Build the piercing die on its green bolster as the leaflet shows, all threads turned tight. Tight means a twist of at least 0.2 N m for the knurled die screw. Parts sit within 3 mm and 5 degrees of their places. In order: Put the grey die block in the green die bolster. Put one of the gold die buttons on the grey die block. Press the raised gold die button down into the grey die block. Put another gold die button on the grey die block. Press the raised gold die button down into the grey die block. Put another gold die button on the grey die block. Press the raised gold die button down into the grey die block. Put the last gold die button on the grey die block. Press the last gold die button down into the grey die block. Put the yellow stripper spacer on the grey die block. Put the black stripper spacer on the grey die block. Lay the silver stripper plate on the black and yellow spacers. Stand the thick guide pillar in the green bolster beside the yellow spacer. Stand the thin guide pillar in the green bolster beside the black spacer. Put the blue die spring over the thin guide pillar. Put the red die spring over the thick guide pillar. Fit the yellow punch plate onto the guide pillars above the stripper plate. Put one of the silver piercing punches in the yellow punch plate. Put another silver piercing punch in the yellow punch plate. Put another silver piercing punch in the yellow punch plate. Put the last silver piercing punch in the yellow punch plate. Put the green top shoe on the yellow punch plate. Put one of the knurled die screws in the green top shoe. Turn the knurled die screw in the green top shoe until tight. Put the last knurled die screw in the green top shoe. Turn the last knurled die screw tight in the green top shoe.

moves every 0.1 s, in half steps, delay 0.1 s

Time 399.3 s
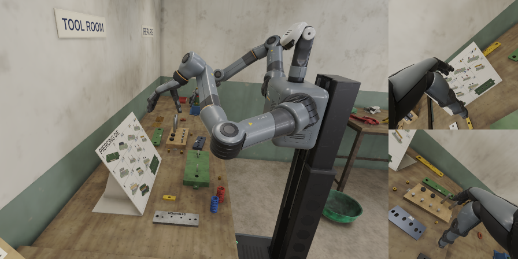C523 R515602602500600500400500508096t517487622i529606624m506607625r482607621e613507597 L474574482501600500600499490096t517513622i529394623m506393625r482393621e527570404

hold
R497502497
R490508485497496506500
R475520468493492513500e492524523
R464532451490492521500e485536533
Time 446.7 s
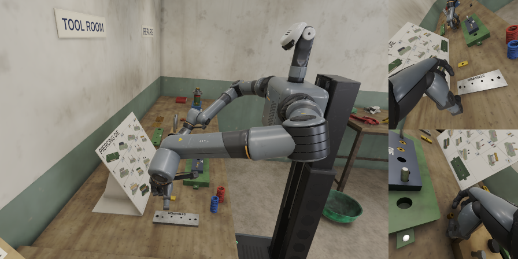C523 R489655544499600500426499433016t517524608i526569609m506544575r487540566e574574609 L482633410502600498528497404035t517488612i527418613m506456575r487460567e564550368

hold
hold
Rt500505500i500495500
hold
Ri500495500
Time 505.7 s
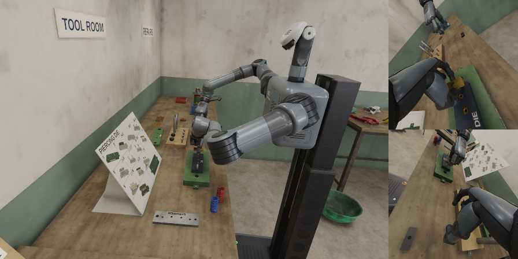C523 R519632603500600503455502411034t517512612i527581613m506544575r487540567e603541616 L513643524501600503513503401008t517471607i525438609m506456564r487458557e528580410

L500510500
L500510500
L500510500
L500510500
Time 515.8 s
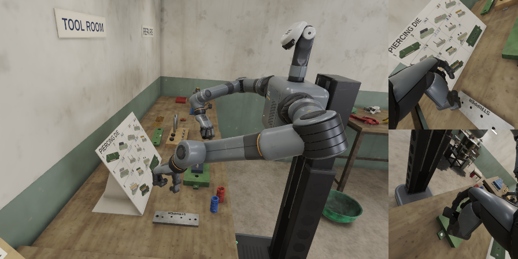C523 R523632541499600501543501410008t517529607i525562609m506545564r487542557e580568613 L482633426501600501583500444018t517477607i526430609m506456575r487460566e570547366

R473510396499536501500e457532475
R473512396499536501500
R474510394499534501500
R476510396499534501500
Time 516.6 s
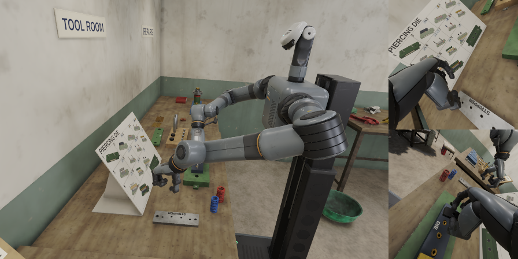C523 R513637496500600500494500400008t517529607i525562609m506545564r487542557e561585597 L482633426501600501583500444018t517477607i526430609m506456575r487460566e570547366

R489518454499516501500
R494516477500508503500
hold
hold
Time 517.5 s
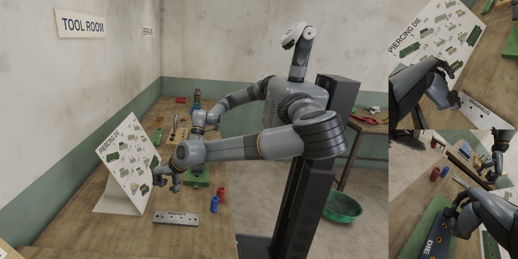C523 R511640487499600500483500402008t517529607i525562609m506545564r487542557e557591590 L482633426501600501583500444018t517477607i526430609m506456575r487460566e570547366

R499502501497510500500
hold
hold
hold
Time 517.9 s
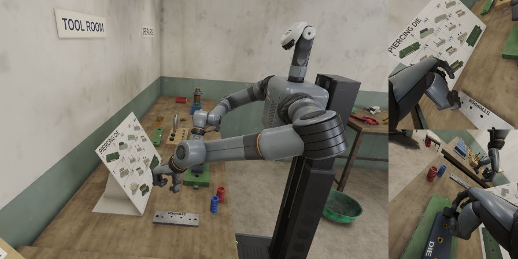C523 R511640488499600498477498403008t517529607i525562609m506545564r487542557e559592590 L482633426501600501583500444018t517477607i526430609m506456575r487460566e570547366

R500500500499502499500
hold
hold
R501504501499500501500
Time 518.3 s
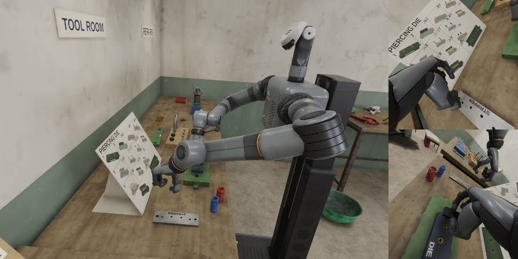C523 R511641487500600497476497403008t517529607i525562609m506545564r487542557e559593590 L482633426501600501583500444018t517477607i526430609m506456575r487460566e570547366

R503506500
R501506499
R500506500
R500510500
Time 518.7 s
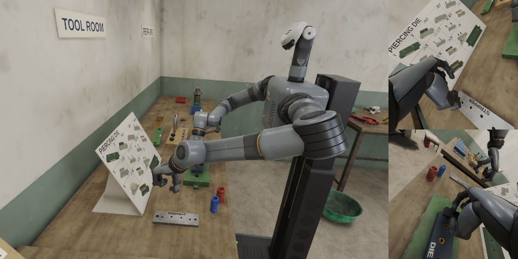C523 R511642487499600496476496403008t517529607i525562609m506545564r487542557e560593590 L482633426501600501583500444018t517477607i526430609m506456575r487460566e570547366

R500512500
R500510500
R500510500
R500510500
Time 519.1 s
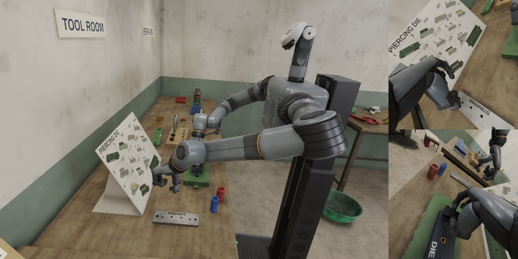C523 R511644487499600497476496403008t517529607i525562609m506545564r487542557e560594590 L482633426501600501583500444018t517477607i526430609m506456575r487460566e570547366

R500512500
R501512499
R500512500
R500510500
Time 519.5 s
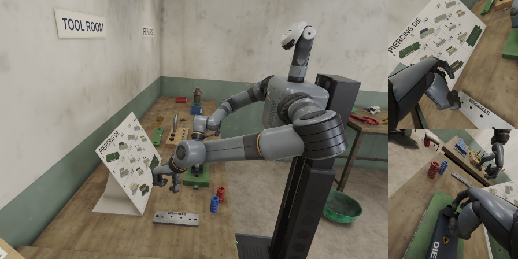C523 R511646487499600496476496403008t517529607i525562609m506545564r487542557e560595590 L482633426501600501583500444018t517477607i526430609m506456575r487460566e570547366

R500508500
R500504500
R501506501
hold
R500500500
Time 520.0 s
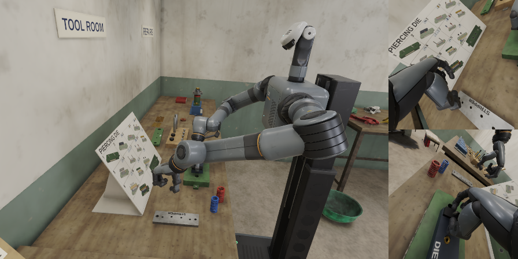C523 R511648487499600496476496403008t517529607i525562609m506545564r487542557e561596589 L482633426501600501583500444018t517477607i526430609m506456575r487460566e570547366

hold
hold
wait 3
Rt501504499i499495498r500501500 L500494500500504500500t500502500i500498500
R500498500t501501499i500498499 L500488500500512500500t500508501i501492500
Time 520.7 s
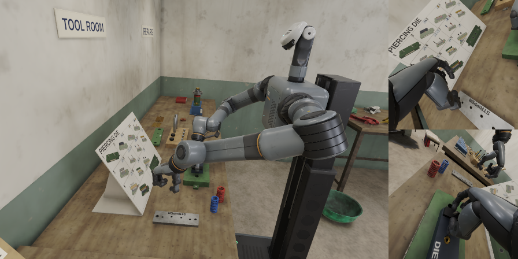C523 R511648487499600497476496403008t517529607i525562609m506545564r487542557e561596589 L482633426501600501583500444018t517477607i526430609m506456575r487460566e570547366

R501488501t500499500i500501500r500499500 L501480499501522501500t500513507i501487507
R500474503i500501500r500499500 L501478499501530501500t500515513i501483514
R499454510500502500500t500498500i500502500 L506488497501534501500t500517514i501483514
R497444520500506500500t500497500i500502499 L511502497501536501500t500517509i501483508
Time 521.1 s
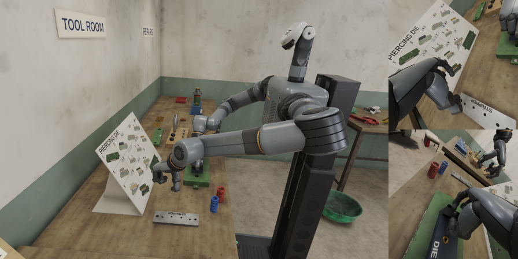C523 R511645488499600497476496403010t517528607i525563609m506545564r487542557e560595590 L483629426500600502574501433037t517489614i527417617m506456575r487460566e570544367

R494452550501514499500t500494501i501506500m500499503r500499503 L514518497501538501500t500518503i501489503
R491470578501520499500t500496500m500499507r500499505 L515530496501538501500t500512499i501490499
R489484598499524499500t500498500m500498507r500500507 L518534495501538501500
R488492608500528500500i500502500m500500506r500499506 L520536494501538501500
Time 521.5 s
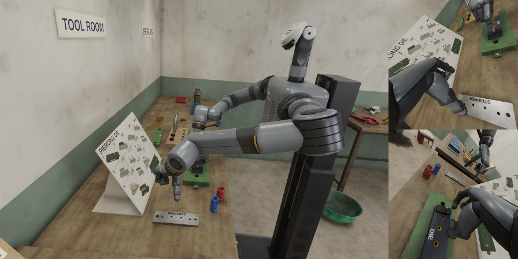C523 R510636495499600497469497405015t517524608i526567609m506544565r487541558e564589598 L485631425499600503556503417065t517509623i529399625m506456575r487460566e569546367

R488494611501530499500m500500505r500500505 L517534494501538501500
R488496611501528499500 L517536494503538500500
R488496611501528499500 L517536494503538500500
R486496612501528499500 L517536494503538500500
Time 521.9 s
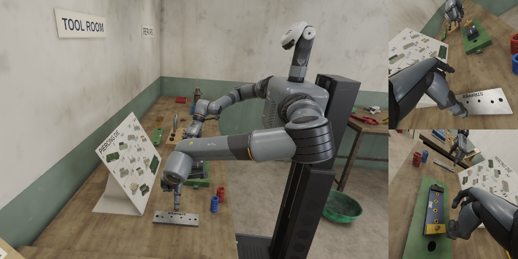C523 R507634521499600497448497414017t517523607i526570609m506543574r487540566e579580609 L489640424500600505527505404068t517512622i529399625m506456575r487460566e565551367

R486494612503530500500 L517534494501536501500
R488494611503530500500 L514534494501532501500
R486494609501528499500 L511532494503522500500e485518507
R485494611500528500500 L506524497500514500500
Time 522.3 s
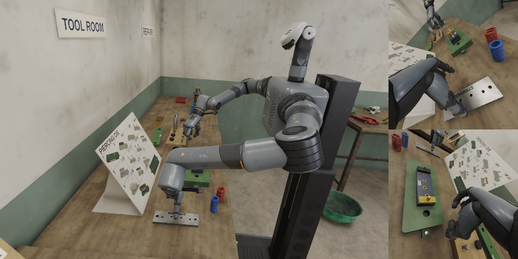C523 R504633542499600498433498426017t517523607i526570609m506543575r487541566e591569616 L492646423500600507504507400068t517512622i529399625m506456575r487460566e562558369

R486494609500528500500 L501512499
R488496611501530499500 L503506500
R488494611501528499500 L503500500500500500500
R486494606501528499500
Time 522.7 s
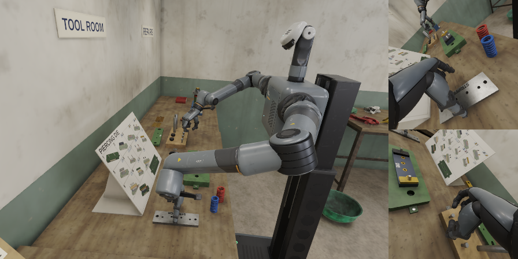C523 R500632565499600498419498441017t517523607i526570609m506543575r487541566e598557617 L493651423501600507495507400068t517512622i529399625m506456575r487460566e560559370

R489496589501524499500
R491496567501518501500
R496498535
hold
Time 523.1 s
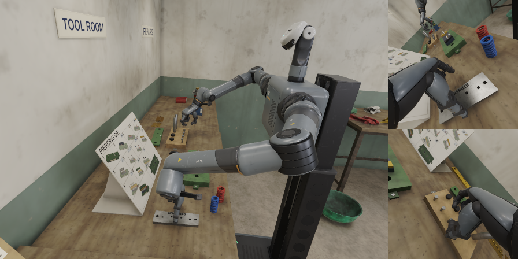C523 R497631586499600499409499458017t517523607i526570609m506543575r487541566e601552617 L494651423501600507495508400068t517512622i529399625m506456575r487460566e560559370

R501500501501500499500
hold
hold
hold
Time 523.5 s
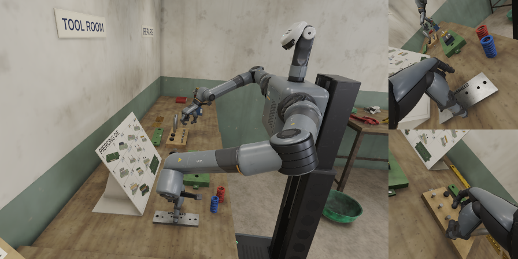C523 R497631589499600500408499460017t517523607i526570609m506543575r487541566e601551617 L494651423501600507495508400068t517512622i529399625m506456575r487460566e560559370

L500500500m500500502
Li500495498m500497517
Lm500482538
Lm500450545
Lm500445532
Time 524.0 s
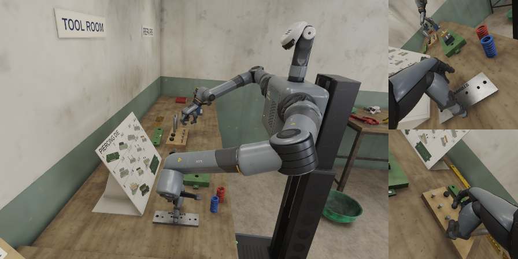C523 R497631589500600500408499460017t517523607i526570609m506543575r487541566e601551617 L494651423501600507495507400072t517512622i529399625m506449603r487460566e560559370

Lm500457513
Lm500477501
hold
Lt500499501i500498499m500501499
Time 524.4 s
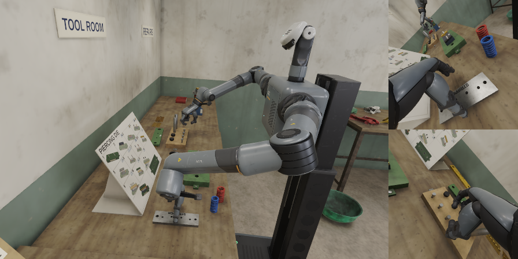C523 R497631589500600500408499460017t517523607i526570609m506543575r487541566e601551617 L494651423501600507495507400096t517512622i529399625m506395625r487460566e560559370

Lt501500500m500505500
Lt501501500i499505502m500505501
Lt501503499i499505501m500505500
Li499505501m500505500
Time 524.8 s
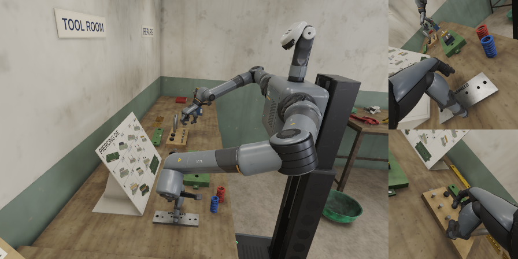C523 R497631589500600500408499460017t517523607i526570609m506543575r487541566e601551617 L494651423501600507495508400096t517513622i528402626m506399625r487460566e560559370

Lt500503499i499505501m500505500
Li499505501m500505500
Li499505501m500505500
Lt500501500i499505501m500505500
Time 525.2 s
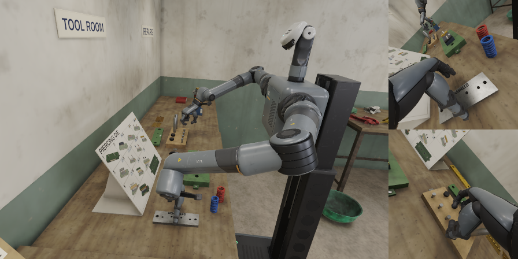C523 R497631589500600500408499460017t517523607i526570609m506543575r487541566e601551617 L494651423501600507495508400093t517516621i528409627m506405625r487460566e560559370

Li499505501m500504501
Li499505501m500504501
Li499505500m500504500
Li500503500m500505500
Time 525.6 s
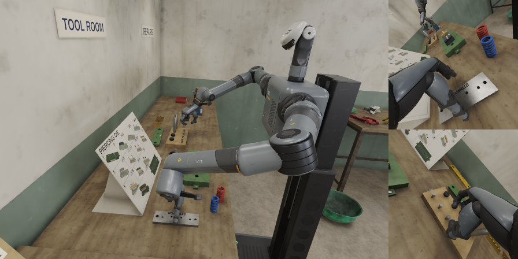C523 R497631589500600500408499460017t517523607i526570609m506543575r487541566e601551617 L494651423501600507495507400088t517517620i527415628m506410626r487460566e560559370

Li500504500m500504500
Li499505500m500504500
Lm500504500
L500502500i500504500m500504500
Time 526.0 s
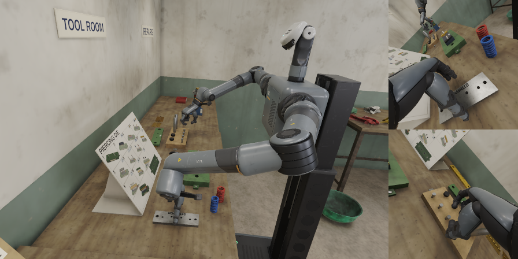C523 R497631589500600500408499460017t517523607i526570609m506543575r487541566e601551617 L494651423501600507495507400083t517517620i526421628m506415626r487460566e560559370

Li500504500m500503500
L500504500m500503500
L499504499m500503500
L500504500m500503500
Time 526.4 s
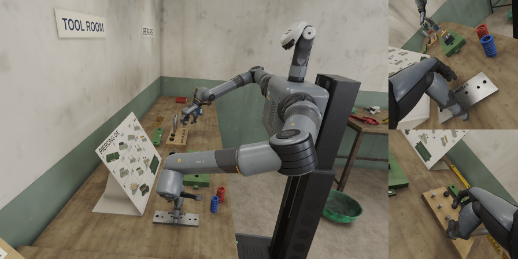C523 R497631589500600500408499460017t517523607i526570609m506543575r487541566e601551617 L494651423501600507495508400079t517517620i526424628m506419626r487460566e560560370

L500504500m500503500
Lm500503500
L500502500m500503500
L499506501m500503500
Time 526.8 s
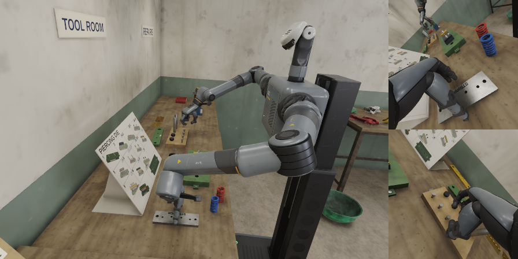C523 R497631589500600500408499460017t517523607i526570609m506543575r487541566e601551617 L493652422501600507495508400076t517517620i526425628m506423626r487460566e560560370

L500510500m500503500
L500516500m500503500
L500522500m500503500
L500522500m500504500
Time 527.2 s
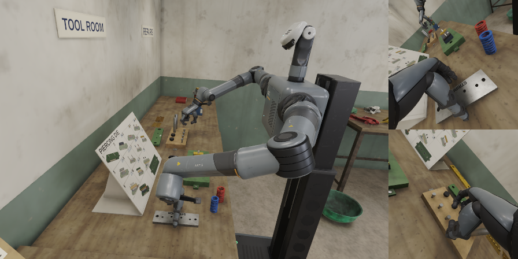C523 R497631589500600500408499460017t517523607i526570609m506543575r487541566e601551617 L493655423501600508495508400075t517517620i526425628m506427626r487460566e559562370

L500518500
L500512500m500504500
L500512500499498499500m500504499
Lm500504499
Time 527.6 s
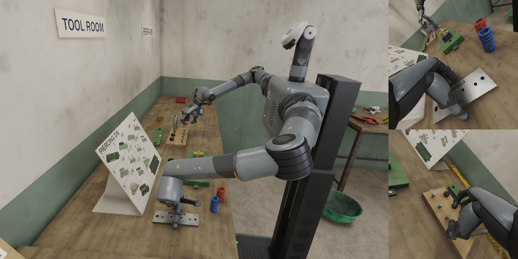C523 R498631589499600500408499460017t517523607i526570609m506543575r487541566e601551617 L493656423501600508495508400072t517517620i526426628m506431626r487460566e558564371

Lm500504499
Lt500495502i499508499m500502500
Lt500491503i498523496m500505500
L500510497m500505500
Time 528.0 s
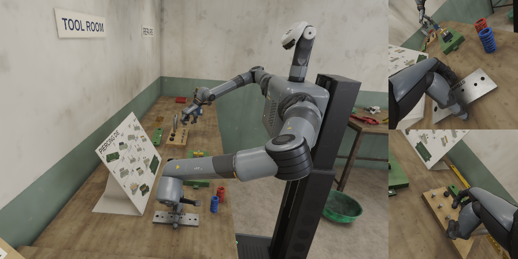C523 R498631589499600500408499460017t517523607i526570609m506543575r487541566e601551617 L493656423501600509495509400068t517516621i526427628m506435625r487460566e558564371

Lt500498501m500506500
Lm500506499
Li500506498m500505500
Lm500505500
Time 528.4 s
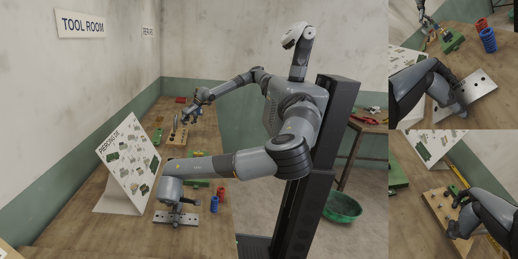C523 R498631589499600500408499460017t517523607i526570609m506543575r487541566e601551617 L493656423501600508496508400055t517514622i524443626m506442625r487460566e558564371

Lt500496501i499506498m500501499
Lt500480505i499513495m500507496r500500498
Lt500464505i498520492m500512492r500500497
Lt501456504i498523490m500516491
Li498523489r500500497
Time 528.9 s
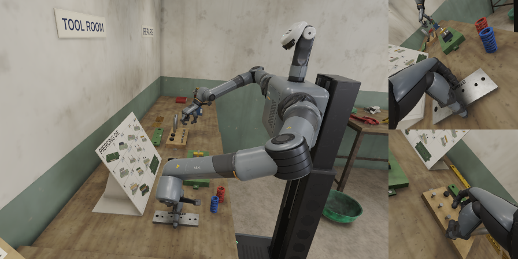C523 R498631589499600500408499460017t517523607i526570609m506543575r487541566e601551617 L493657423501600508496508400052t517512622i524444626m506444624r487460565e558563371

Lt502455503i498527489m500520490r500500497
hold
Lm500519490r500500497
hold
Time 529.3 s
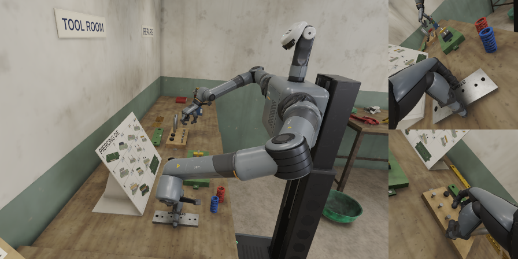C523 R498631589499600500408499460017t517523607i526570609m506543575r487541566e601551617 L493656423501600507496507400050t516511622i524445626m506444624r487460562e558563371

hold
Li498524489r500499498
hold
hold
Lt503454503r500499499
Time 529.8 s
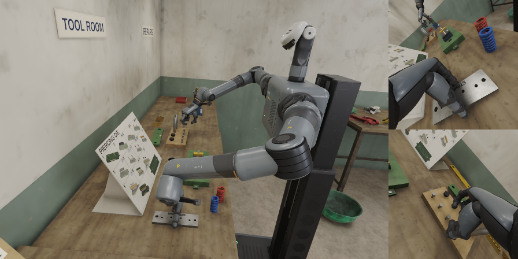C523 R498631589499600500408499460017t517523607i526570609m506543575r487541566e601551617 L493656423501600507496507400050t516513622i524446626m506446624r487459559e558563371

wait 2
L501502499
L503492500
L501478504501504499500t504454503r500499499
L504462513501508501500
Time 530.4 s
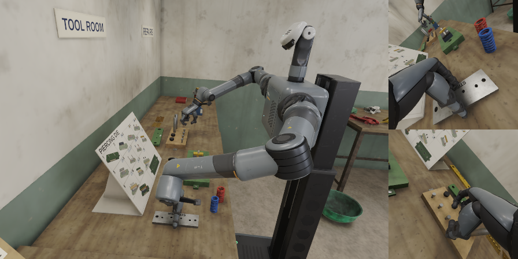C523 R497631589500600500408499460017t517523607i526570609m506543575r487541566e601551617 L493656423501600507496507400050t516512622i524446626m506445624r487458557e559563371

L509452531501516501500
L516462544501526499500t501473498i499511494m500507497
L515462556501534499500t502472487i500501498m500503500
L518464559500534500500t502470485m500502501e476494513
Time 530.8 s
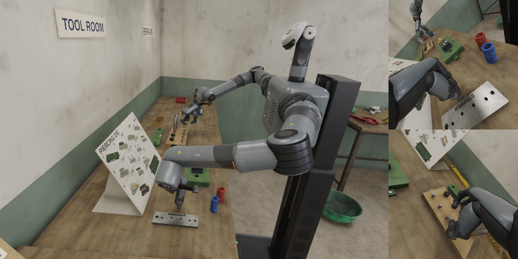C523 R498631589499600500408499460017t517523607i526570609m506543575r487541566e601551617 L496647430502600508481508402000t518474626i523464618m506463615r486457556e558560371

L513476541500522500500
Lt503476488
hold
Lt503478490i500504497
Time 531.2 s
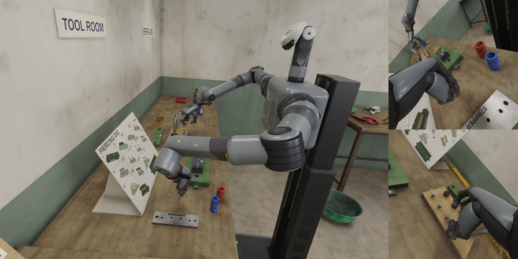C523 R497631589500600500408499460017t517523607i526570609m506543575r487541566e601551617 L498643437503600507468508406000t517469622i523461619m506464616r486457556e555560372

L499498499500500500500t502482493i500501499m500497502r500500499
L500490500t500494498i501486505m500483507r500501502
L500482500t499515502i503469508m500467510r500501505
L498478493500496500500t499528502i504452506m500458508r500503508
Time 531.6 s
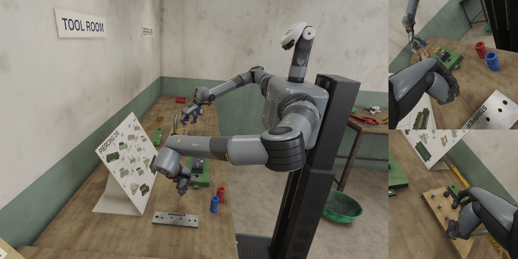C523 R497631589500600500408500460017t517523607i526570609m506543575r487541566e601551617 L498642437503600507468508406000t517469622i523459619m506461617r486457556e555559372

L494484480500490500500t499527502i503464502m500464503r500502507
L488508463500482500500i502479499r500501505
L485532452500478500500r500500503
L486548448500476500500t501501500r500500502
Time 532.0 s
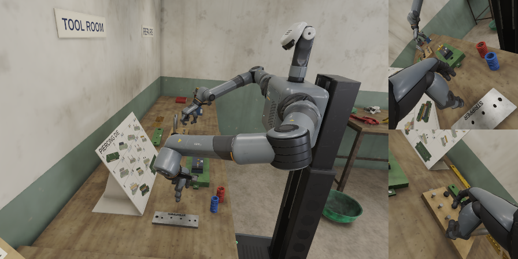C523 R497631589500600500408499460017t517523607i526570609m506543575r487541566e601551617 L496640433503600507475508404062t516494624i527414625m506416625r487460565e557557371

L487548454500478500500i500500499
L490540468500484500500t501499500
L494528483500492500500t500499500i500501500
L498514493499496501500t500499500
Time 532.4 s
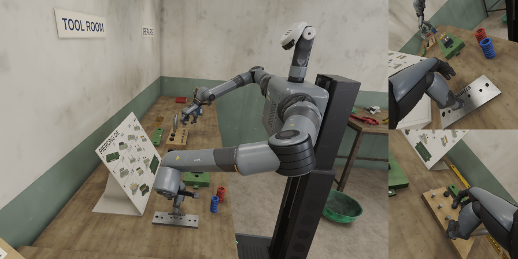C523 R497631589500600500408499460017t517523607i526570609m506543575r487541566e601551617 L493650423502600508490508401065t517494623i527412624m506413625r487460567e559560370

hold
hold
hold
Lt500511500i499510500m500510500
Lt501516499i499512501m500511501
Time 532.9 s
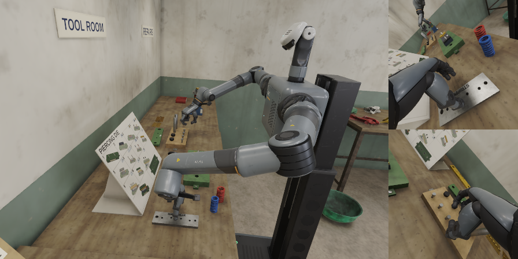C523 R497631589500600500408499460017t517523607i526570609m506543575r487541566e601551617 L493651422501600507491507401065t517494624i527413625m506413625r487460567e560561370

Lt501516499i499511501m500511501
Lt500514497i499511500m500511500
Li499512499m500512499
Lt500505498i499510499m500510499
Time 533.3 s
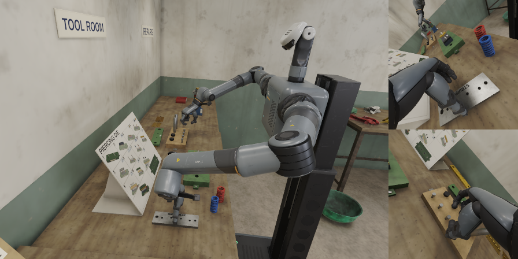C523 R497631589500600500408499460017t517523607i526570609m506543575r487541566e601551617 L493651422501600507491507401069t517512622i526426626m506426626r487460567e560561370

hold
hold
hold
hold
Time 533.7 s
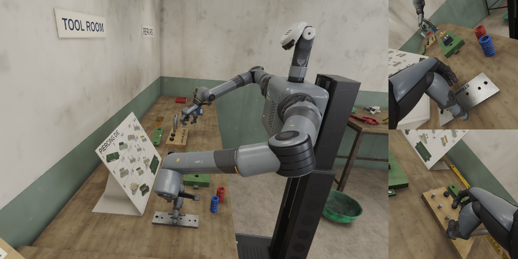C523 R497631589500600500408499460017t517523607i526570609m506543575r487541566e601551617 L493651422501600507491507401064t517516620i525436625m506436625r487460567e560561370

L500504500
L500508500
L500514500
L499520499501500499500
L499524499
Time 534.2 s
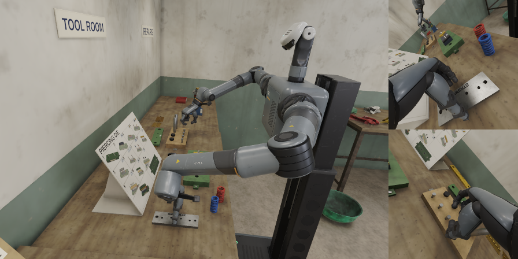C523 R497631589500600500408499460017t517523607i526570609m506543575r487541566e601551617 L493653422501600507491507401064t517517620i525436625m506436625r487460567e559562370

L500524500500498500500
L501518501
L501510499e494500503
L500510497t501497501m500499500
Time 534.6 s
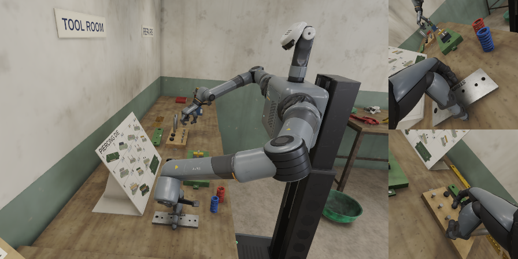C523 R497631589500600500408499460017t517523607i526570609m506543575r487541566e601551617 L493657422502600508492508401064t517517620i525436625m506436625r487460567e558564371

Lt501494503i500499500
Lt502490504i500498500m500498500
L500510497500500500500t502489503m500498500
Lt502492502
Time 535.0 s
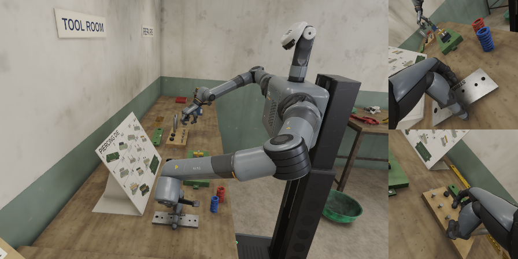C523 R498631589499600500408499460017t517523607i526570609m506543575r487541566e601551617 L493657422502600507492508401063t517515621i525436625m506436624r487460567e558564371

Lt499498500i500503500m500503500
Li500505500m500505500
L501508501
Li499506500m500505500
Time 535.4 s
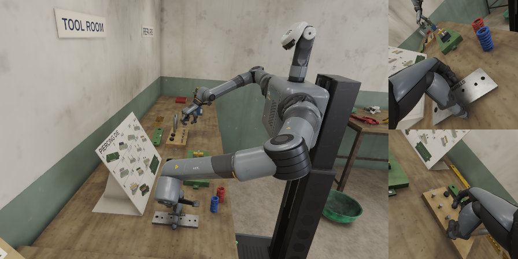C523 R498631589499600500408499460017t517523607i526570609m506543575r487541566e601551617 L493657422501600507492507401063t517514621i525435625m506436625r487460567e558564371

Lt500498501i499506500m500505500
Li499507499m500505500
L500510497i499508499m500505500
Li499509499m500505500
